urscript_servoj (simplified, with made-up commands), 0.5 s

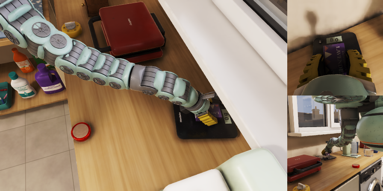R joints 47 20 -7 8 10 -17 156, 773 -312 63, 69 -20 -70, -28 -96 0, 52. Torso joints 687. Camera 429 -544 667, 20 51 -84, 95 -31 3
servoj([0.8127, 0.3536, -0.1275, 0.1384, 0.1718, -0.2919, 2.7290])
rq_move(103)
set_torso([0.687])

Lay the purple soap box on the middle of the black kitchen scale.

servoj([0.8191, 0.3632, -0.1280, 0.1003, 0.2001, -0.2516, 2.6960])
rq_move(62)
